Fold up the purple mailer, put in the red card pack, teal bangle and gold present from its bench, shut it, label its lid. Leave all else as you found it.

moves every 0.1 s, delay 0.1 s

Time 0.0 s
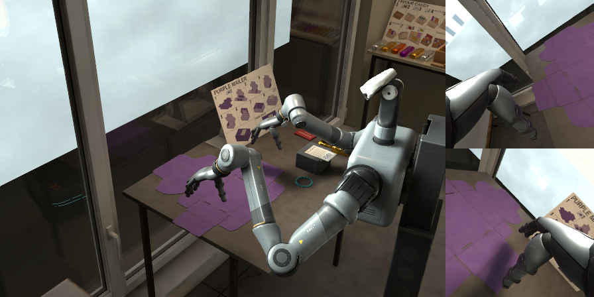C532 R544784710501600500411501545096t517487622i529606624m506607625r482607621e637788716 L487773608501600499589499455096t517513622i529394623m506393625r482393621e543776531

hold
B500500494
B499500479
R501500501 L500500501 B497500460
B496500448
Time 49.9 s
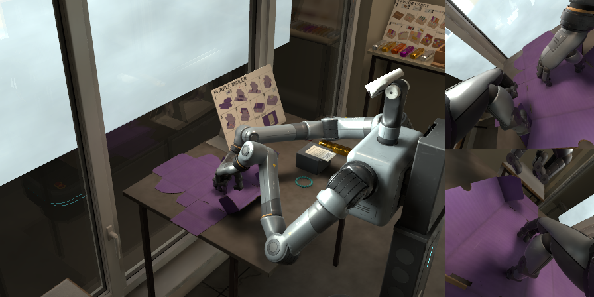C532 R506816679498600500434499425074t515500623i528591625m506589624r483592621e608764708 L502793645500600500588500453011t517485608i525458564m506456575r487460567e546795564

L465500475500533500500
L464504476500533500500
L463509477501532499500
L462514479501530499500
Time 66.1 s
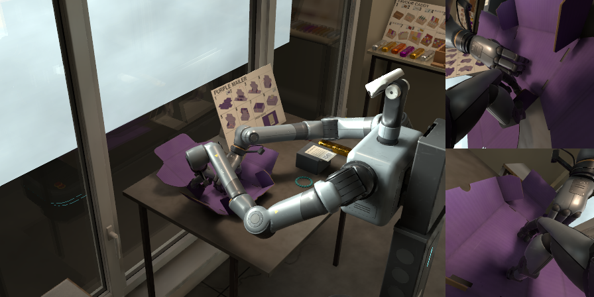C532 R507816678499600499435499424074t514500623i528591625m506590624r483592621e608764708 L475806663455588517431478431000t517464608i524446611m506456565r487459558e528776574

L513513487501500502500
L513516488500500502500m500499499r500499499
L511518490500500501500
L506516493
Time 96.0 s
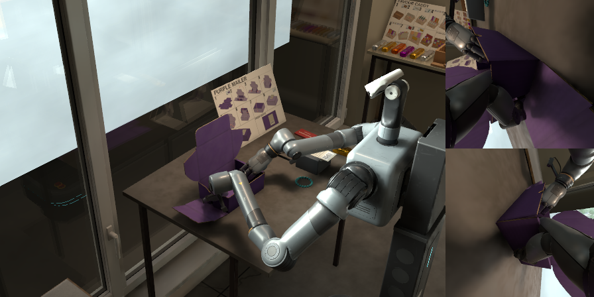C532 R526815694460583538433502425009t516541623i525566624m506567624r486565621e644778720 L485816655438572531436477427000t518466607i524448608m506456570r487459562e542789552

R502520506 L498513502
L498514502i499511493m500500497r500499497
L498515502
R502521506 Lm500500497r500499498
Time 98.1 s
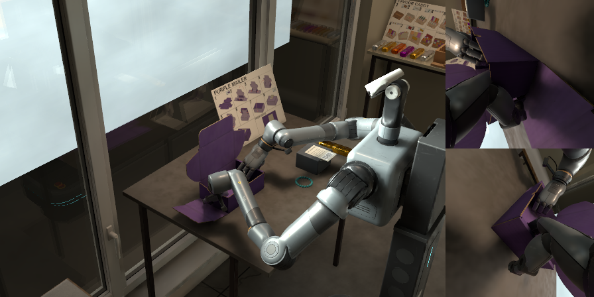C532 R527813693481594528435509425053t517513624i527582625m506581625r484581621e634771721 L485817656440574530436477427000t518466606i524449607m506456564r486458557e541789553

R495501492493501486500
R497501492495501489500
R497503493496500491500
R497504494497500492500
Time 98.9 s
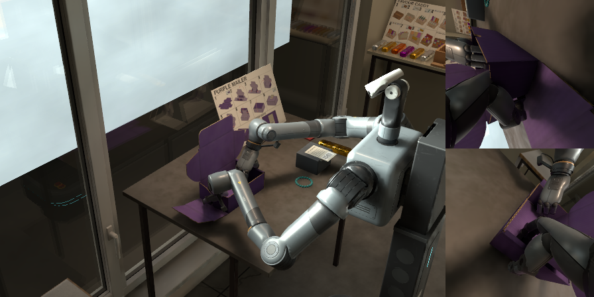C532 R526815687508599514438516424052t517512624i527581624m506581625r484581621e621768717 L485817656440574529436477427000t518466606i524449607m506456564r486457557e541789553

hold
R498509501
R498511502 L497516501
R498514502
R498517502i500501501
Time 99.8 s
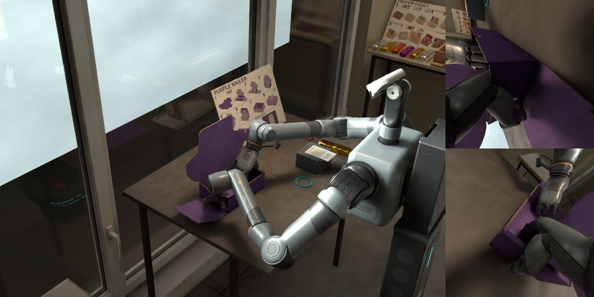C532 R526815686506599512438513423053t517511623i526578624m506581625r484581621e621768716 L485817656440574530436477427000t518466606i524449607m506456564r486457557e541789553

Rt501504500i500505501
hold
Ri501506501
R499522503 L497515501t500493498i499506497
Rt500503501i501507501 L497510501t500501500i500501500
L497506501i500499500
Ri501508501m500501500 L497502501t500501500i500498500
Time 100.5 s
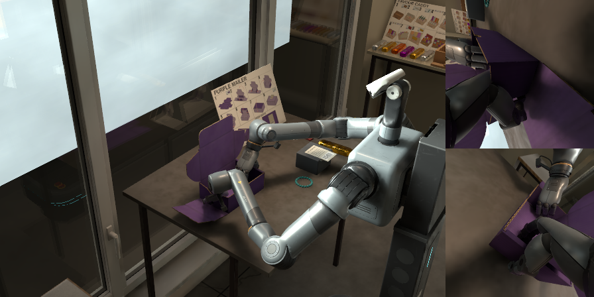C532 R526815686506599512438513423051t517512623i526578624m506581625r484581621e621769716 L485817656440574529436476427000t518468607i524449608m506456564r486458557e541789553

Ri501508501 L498486500t500502500i500497500
R499523503t500504500i501509501 L498462500t500503500i500497500
R499522503 L497448498502499500500t499507501i501490500m500500502r500501503
Rt500505500i501510501 L495450495501497495500t499505501i501490501m500500506r500502506
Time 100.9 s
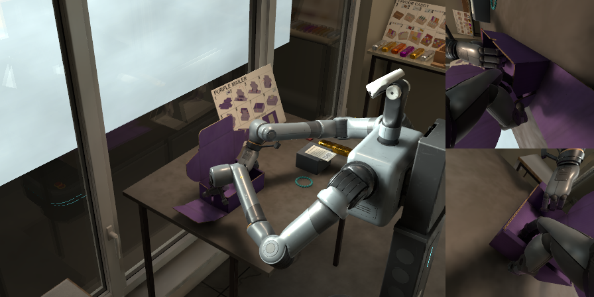C532 R526815686506599511438513423052t517512624i526579624m506581625r484581621e622769717 L486805655438572531436476427004t518471607i525445608m506456564r487458557e540787552

L490459487501493487500t500501500m500500506r500502506e489487503
Ri501511501 L483467477502488479500t500497500m500500506r500501505
L478474469503484473500m500500505r500500504
Rt500503500i501511501 L476478465504483470500m500500504
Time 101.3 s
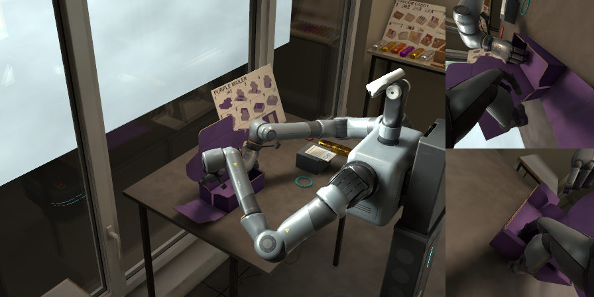C532 R526815686506599511438513423051t517513624i526579624m506581625r484581621e622769716 L483788647451583525443491418010t518473607i526436609m506456571r487460564e535781552

Ri501512501 L474485463503484472500
L472492461503487475500
Ri501513501 L471503460503492479500
L469513458503496483500
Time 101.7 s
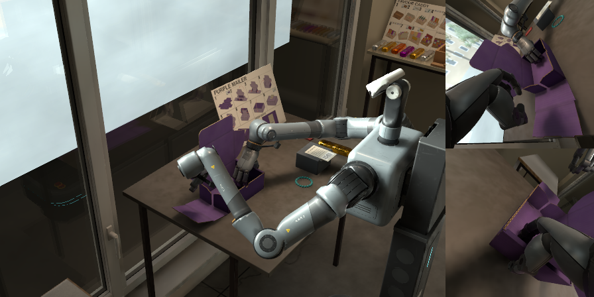C532 R526815686506599511438512423050t517513624i526579625m506581625r484581621e622769717 L474781629481596523463515408009t518472608i526436609m506456574r487460566e533776550

Rt499502500i501514501 L467521456503499486500
L466525454503500488500
Ri501515500 L468524457503501490500
Rt500501500 L473520466502501492500
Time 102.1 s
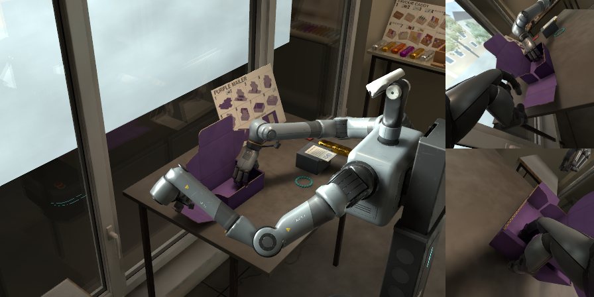C532 R526815686506599511438512423050t517513624i526578625m506581625r484581621e622769717 L463789610500596528469526409009t518472608i526436609m506456574r487460566e531773549

Ri502516500 L481515479501500494500
L489510492
Ri502517500
hold
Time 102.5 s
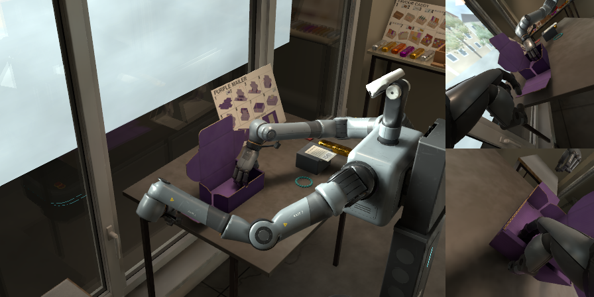C532 R526815686506599511438512423051t517513624i526578625m506582625r484581621e622769717 L458792602506595530470531410009t518472608i526436609m506456574r487460566e528768551

Rt499501500i502518499
hold
Ri502519499
L495505502
Rm500499500 L493506502
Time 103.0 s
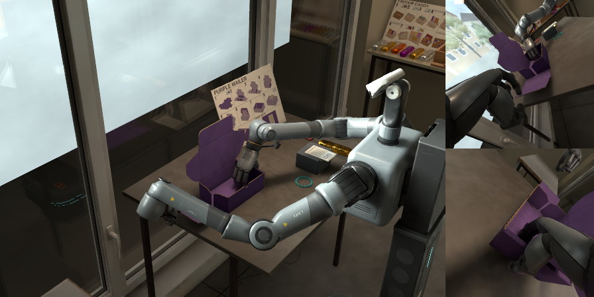C532 R526815686506599511438512423052t517513623i527579624m506582624r484581621e622769716 L458793602506595530470530409009t518472608i526436609m506456574r487460566e528768551

Ri502519500 L493506503
hold
Ri502520499
hold
L496504501
Ri502521500 Lt500501502i500498503m500500502
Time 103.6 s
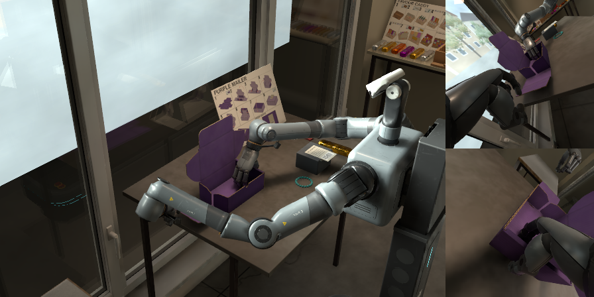C532 R526815687506599511438513423051t517513623i527580624m506581624r484581621e622769716 L457793602506595530470530409009t518472608i526436609m506456574r487460566e527767552

Lt499508509i501488512m500498514r500501506
Lt499523515i502473516m500488534r500497528
Lt500530513i503465510m500458545r498469551
Lt500531505i503472502m500445533r496444546
Lt501520499m500455514r496445526
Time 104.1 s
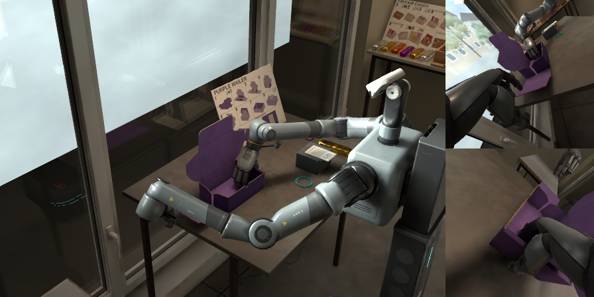C532 R526815687506599511438512423051t517513623i527579625m506581624r484581621e622769717 L457793602506595530470530409050t516492622i528409625m506443610r487456597e527768552

Rt500501501i502522499 Lm500474502r497462504
Lt500504499m500488500r498482498
Lr499491498
Ri502522499
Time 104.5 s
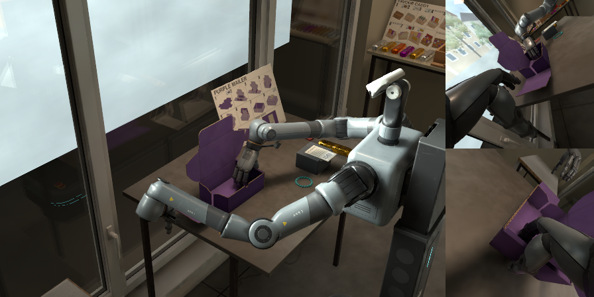C532 R526815687506599511438512423052t517512624i527580625m506581624r484581621e622769717 L457793602506595530470530409096t517512622i529394623m506395625r482397622e527768552

Rt500502500
Ri502522499
Rt500502499 Lt500498501
L494514498499502499500t500487502i499506501m500506500r501506500
Ri502523498 L493530494497503499500t500482502i499511501m500512500r501512500
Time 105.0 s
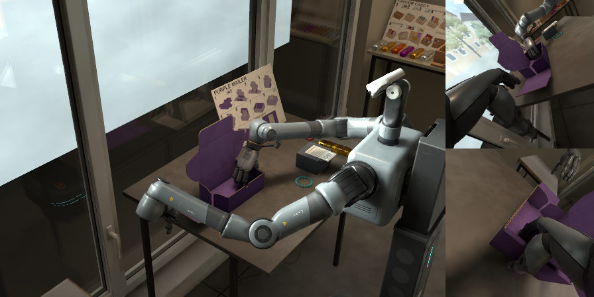C532 R526815687506599511438512422051t517513624i527580625m506581624r484581621e622769717 L457793602506595530470530410096t517512622i529394624m506393625r482394621e527768552

L494538499496504499500i499511501m500512500r501512500
L498537508496504499500t500490500i499512500m500512500r501511500
L501531515496504499500i499512500m500512500r501512500
Rt500500501 L502527516497503499500t500494500i499511500m500512500r501512500
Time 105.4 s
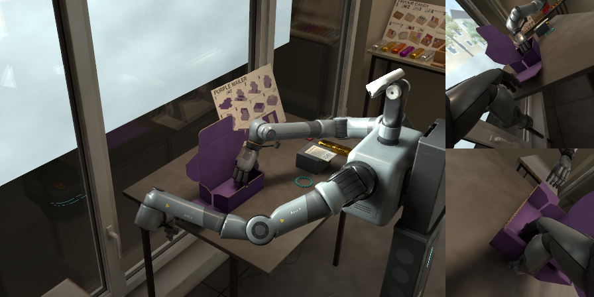C532 R526815687506599511438512422050t517513623i527580624m506581624r484581621e622769717 L457807602509597524465526410068t517494624i528410625m506409625r483409621e526768556

Rt500499500 L503517516499502499500t500495500i500499500m500499500r500505500
L505506516501502499500t500487499i500502500m500500499r500502500
L507496516503501498500t500498500i500503500m500503500r500502500
L507492515504500497500t500496500i499507500r500502500
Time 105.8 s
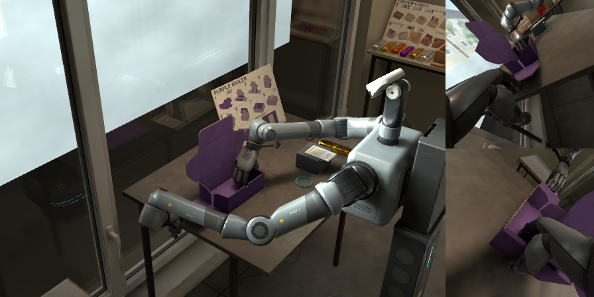C532 R526815687506599511438512422052t517512623i527580624m506581624r484581621e622769717 L461811609510597524462526411053t517484624i527416625m506414624r484417621e527771559

Rt500501500 L507488516505501497500t501487498i499510499m500509500
L508485516505502497500t500503500i500497500m500502500
R499522502 L508482517503502498500i501493500
L508481518501502499500i501489500
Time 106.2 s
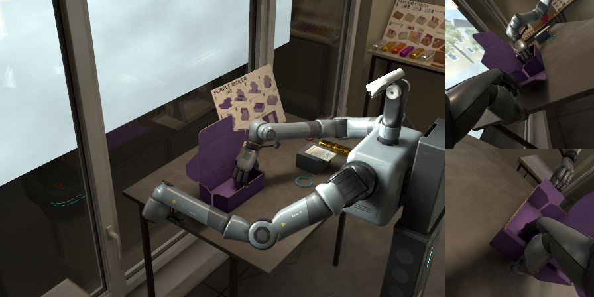C532 R526815687506599511438512422052t517512623i527580624m506581624r484581621e621769716 L465803614514594530462533414041t517481623i526426624m506421624r484419621e529773558

L510482520500504499500i501491500
L511484522500506499500m500499500
L512486525498508500500
Ri502523499 L513487527496509501500
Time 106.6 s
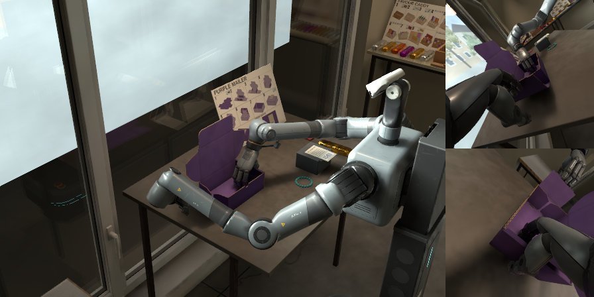C532 R526815687506599511438512422052t517512623i527580624m506581624r484581621e622769717 L471794622516594530457534416053t517487624i527416625m506419624r484419621e529774559

Rt500501501 L513487527496509502500i500501500e493491508
L513489526496509502500i500503500e492487504
L513492526495509503500i500504500e493489508
R498522501 L513495527495510503500e494490512
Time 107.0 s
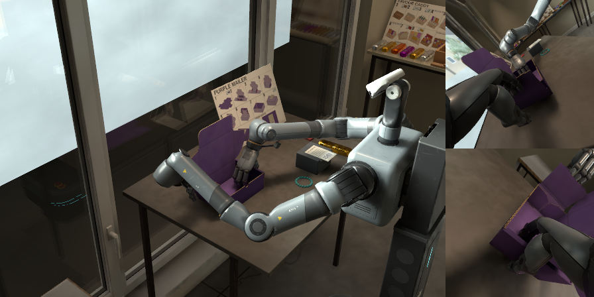C532 R526815687506599511438512422052t517512624i527580624m506581624r484581621e622769717 L478787633516596521444526421053t517488624i527417625m506419624r484419621e526770562

Ri502522499 L515499527496508503500e494491508
L515502526496504503500e498496504
Rt500501499 L516506525496502502500e500501505
L516509524496501502500e502505506
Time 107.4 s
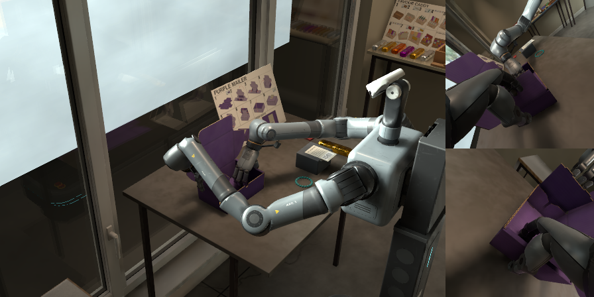C532 R526815687506599511438512422052t517512624i527580625m506581624r484581621e622769717 L487786644512598513436518426052t517488624i527419625m506419624r484419621e524767566

L514515522495500503500
L512521521495500504500
L508527516494500505500
L504532512494500505500
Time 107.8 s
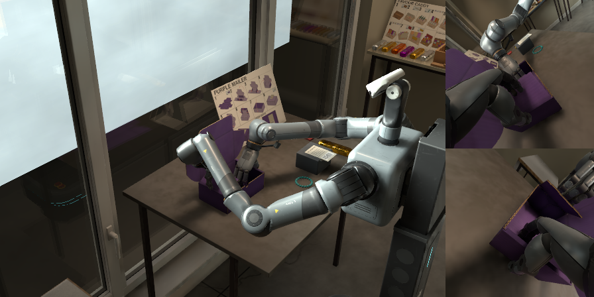C532 R526815687506599511438512422051t517513623i527580625m506581624r484581621e621769716 L494791652506600506434509425051t517488624i526421624m506419624r484419621e525769568

L500534506494500505500i500497500
L496535502494500505500
Rt499500500i502523498 L492533496494500505500
Ri502524498 L488531492494500505500i500501500
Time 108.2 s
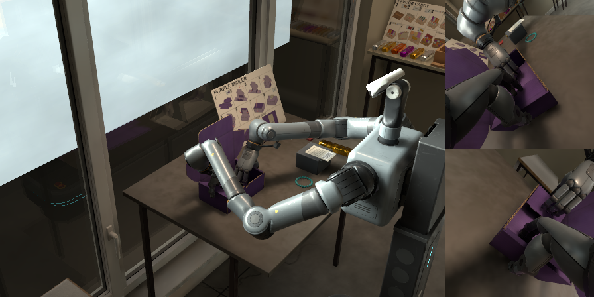C532 R526815687506599511438512422051t517513623i527580625m506581624r484581621e621769716 L495804653498600497434497425052t517488624i527418624m506419624r484419621e527773569

L488523492495500503500i500501500m500500501
L491513496497500501500
hold
Rt500500501 Lm500501500
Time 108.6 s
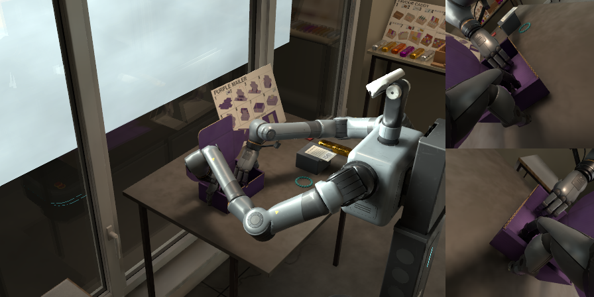C532 R526815687506599511438512422051t516513623i527580624m506581624r484581621e622769716 L492811650494599492434490425053t517488624i527419624m506418625r484419621e527774569

hold
L496504501502500502500t500495500r500505500
L495505502505500505500
Ri502523499 L495505503509500508500r500505500
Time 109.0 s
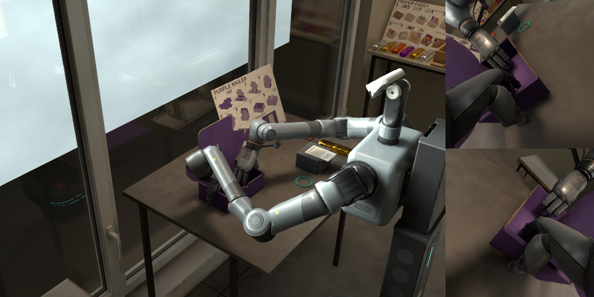C532 R526815687506599511438512422052t516512624i527581624m506581624r484581621e622769716 L492811650491599494434490425051t517486624i527419624m506418625r485421621e527774568

L494506504512500511500t500496500r500500499
L494506504514501513500t500496500r500499500
Rt501501499 L494506504515501513500t500496500
L495507504515501513500t500496500
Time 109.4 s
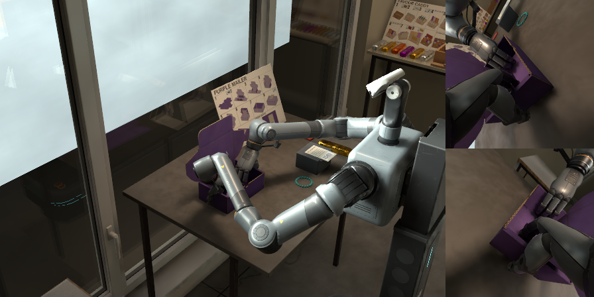C532 R526815687506599511438512422052t516512624i527580625m506581624r484581621e622769717 L491811652474596513435493424046t517481624i527418624m506419625r485422621e531778560

L494507504514501513500t500496500
L495507504512500511500t500496500
Ri502524498 L495507503510500509500t500496500
L495506502506501506500t500497500i500500501
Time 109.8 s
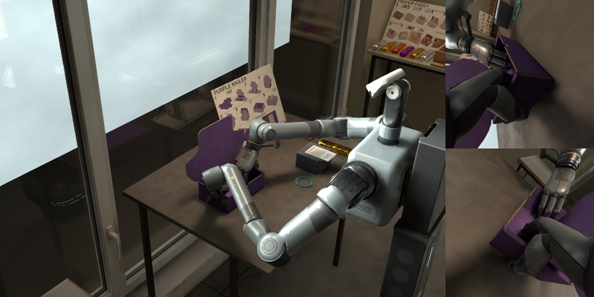C532 R526815687506599511438512422051t517513623i527580625m506581624r484581621e621769716 L490812654458585531436496423041t517476624i527418624m506419625r485421621e538784551

L495505502t500496500
hold
Ri502525497 Lt500497500i500499500
Rt499500500 Lt500494498i500504499m500503499r500501500
Lt502479492i499513498m500508498r500504499
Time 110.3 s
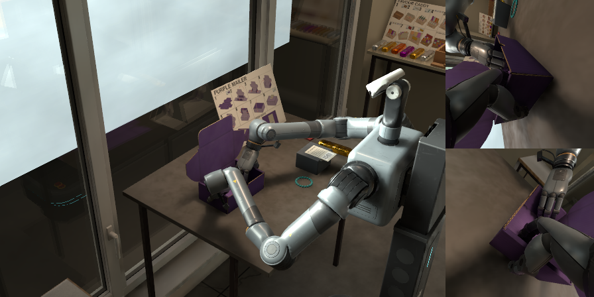C532 R526815687506599511438512422051t517513623i527580624m506581624r484581621e621769716 L490812654455582535435496424038t517472624i527416625m506419625r485421621e540786549

Rt499499501 Lt504466485i498522496m500511497r500506499
Lt505465484i498521497m500510498r500506499
R499521502i502526498m500501500 L500502504501500499500t505467484i499517496m500509498r500505499
Lt505467484i499519496r500505500
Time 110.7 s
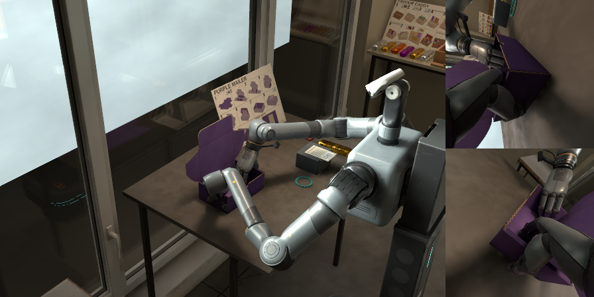C532 R526815687506599511438512422053t516511624i527580624m506580624r484581621e621769717 L489813654454582534436496423022t517465622i526425624m506428623r485428620e540786549

Rt500502500 L499503503t505466484m500507499r500504500
Ri501512501r500498500 L497503502t506467483r500503500
Rt501507499i500500501m500498500r501494500 L497503502t506469484r500499500
R499521502t501512499i500495501m500497500 L497504502t506469484i499516496m500509498r500504500
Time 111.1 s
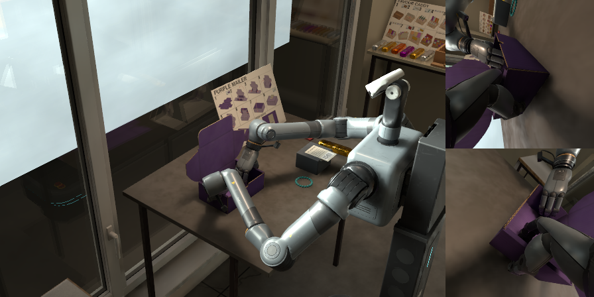C532 R526815687506599511438512422053t516511624i527580624m506581624r484580621e622769717 L488813653454582534436497423011t516459621i525432623m506432622r486432620e540786548

R499521503504502497500t501510499 L498503502i499513496
R500521503t500505500i500498501m500499500 L499503501t505473486
Rt500501500i500499500m500501500 Lt505472486i499513496m500508498r500504499
Rt500499500i500500501m500502500 Li499514495
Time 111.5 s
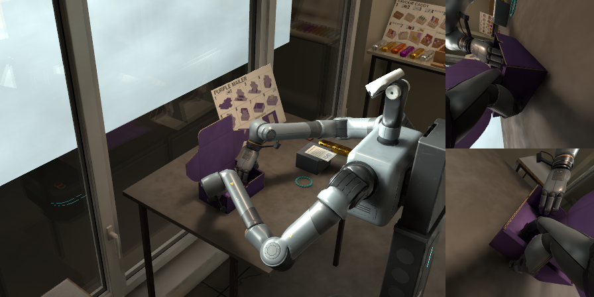C532 R526815686505599510437511423046t517516623i526578624m506578624r485575621e622769717 L487813652454582535436497423004t516455620i525435623m506434623r486434621e540785548

Rt501499501 L498504503t506473485m500509497r500505499
Rt501499501i500501501 L498504503
R500521504i500502501 Lt505476487i499512496r500504499
Rt501501500 L498507502t504482492i500508498m500507498
R500521503m500501500 L498510501t504486494i500506499m500505498r500503499
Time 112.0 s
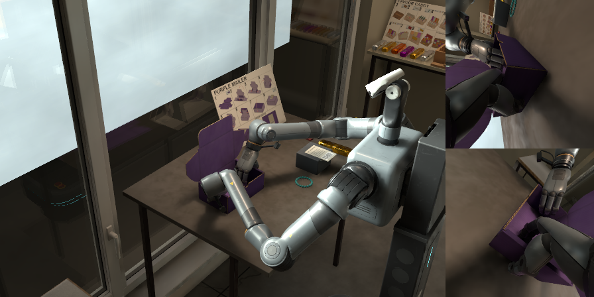C532 R525815686506599510437512423052t516510623i526578624m506579624r485575621e622769716 L487813652454582535436497423004t516455621i525435623m506434623r486434621e540785548

Rt501501500 L497513501t503490496i500504499
R500522503 L497515501t503492497i500503500m500504499r500502499
L497517501t503494498i500502500
L497518501t503494498i500501500m500503499
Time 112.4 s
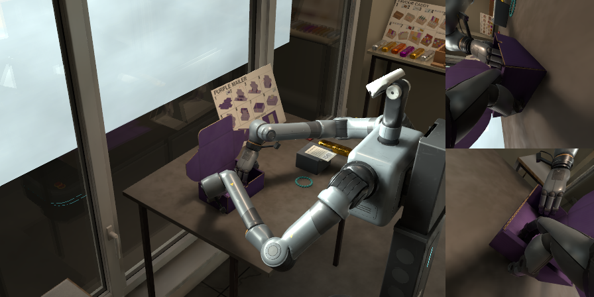C532 R525815686506599511437512423053t516510623i526578624m506580624r485575621e621769716 L487813652454581536436497423005t516456621i525434623m506434623r486434621e541786548

R500523504 L497518501t502492497i500502499m500501500r500501500
L497518501t502491497m500502500
hold
Lt503492497
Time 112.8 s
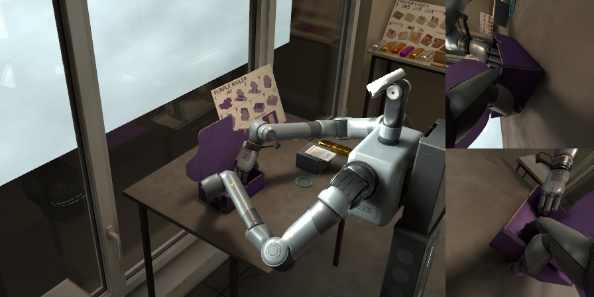C532 R525815686506599511437512423053t516510623i526578624m506580624r485575621e621769716 L487814652455582535436498423006t516456621i525434623m506434623r486434620e541786548

hold
Lm500502500
L496515501499500499500t502495498i500501500m500501500
L497510500496500497500t501498500r500501500
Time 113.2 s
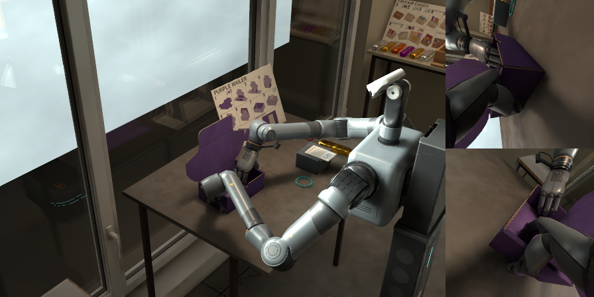C532 R525815686506599511437512423053t516510623i526578623m506580624r485575621e621769716 L487814652455582535436497423006t515456621i525434623m506434624r486434620e540786548

L498502499493500495500t500501500i500499500m500499500r500499500
L498490500492499491500t500501500i500499500m500499500r500498500
L498475501491497487500t500502500i500498500m500498500r500498500
L496457502488493480500t500503500i500498500m500498500r500497500
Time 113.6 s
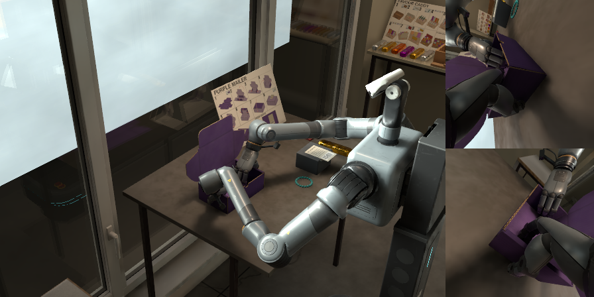C532 R525815686506599510437512423053t516509623i526578623m506579624r485575621e622769716 L488813651462588527436496423009t515458622i525433624m506433624r486432621e537783551

L491450500487490475500t500510501i501493501m500493500r499494500
L478461488492486474500t501521501i501487501m500488500r499492500
L466478473498482475500t501525502i502482501m500483501r499486500
L456491462502479477500t501525501i502481500m500482500r499484501
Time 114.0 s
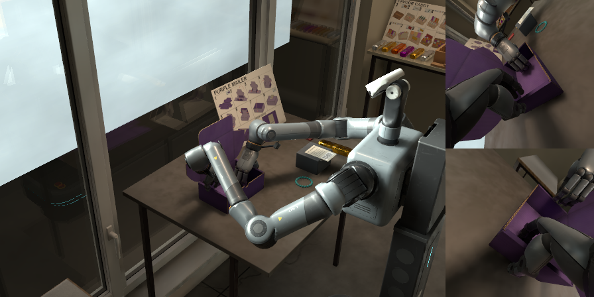C532 R525815686506599510438512423053t516509623i526578623m506579624r485575621e621769716 L486794648490599509448502415026t515468623i526425625m506425624r485426621e527772560

L451497462504479480500t501521500i502483500m500484500r498483500
L450500476504483485500i501491500m500492500r499490500
L451500495504488492500i500498500m500498500r500497500
L454500519502494500500i500503500m500503500r500501500
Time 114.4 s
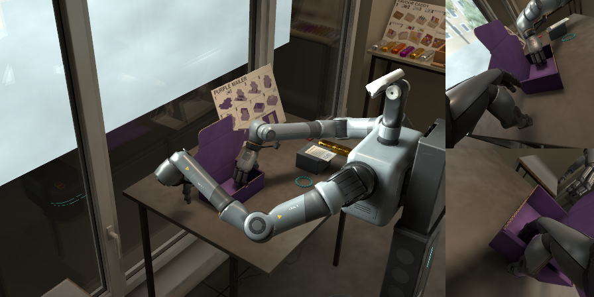C532 R525815686506599510438512423053t516509623i526577623m506579624r485575621e622769716 L468790633515598515477518404074t517495624i528404625m506406625r483407621e525767560

L460500535501498505500i500504500
L484501541499500501500i500503500
L507504535498500494500i500502500
L518505515499500494500
